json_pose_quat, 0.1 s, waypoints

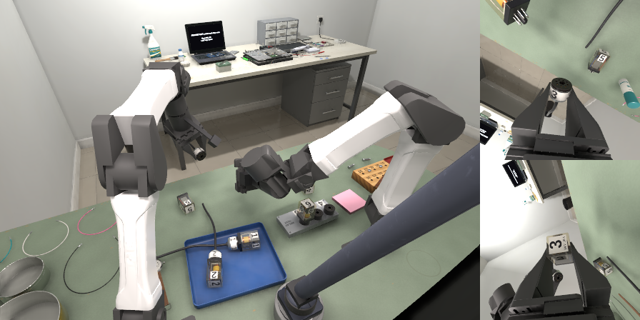R 348 -78 138, 94 6 -35, -35 15 -92, 34. L 427 63 175, 25 -20 -95, -21 94 -26, 31. Camera -203 212 611, 74 -33 -59, -42 -91 -2
{"right": {"position": [0.348, -0.078, 0.138], "rotation": [0.449, -0.550, 0.609, -0.352], "gripper": 0.034}, "left": {"position": [0.427, 0.063, 0.175], "rotation": [0.115, -0.120, 0.979, -0.117], "gripper": 0.031}}

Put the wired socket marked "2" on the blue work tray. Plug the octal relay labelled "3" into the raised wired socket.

{"right": {"position": [0.349, -0.077, 0.139], "rotation": [0.448, -0.549, 0.612, -0.351], "gripper": 0.025}, "left": {"position": [0.425, 0.062, 0.175], "rotation": [0.110, -0.156, 0.974, -0.120], "gripper": 0.021}}
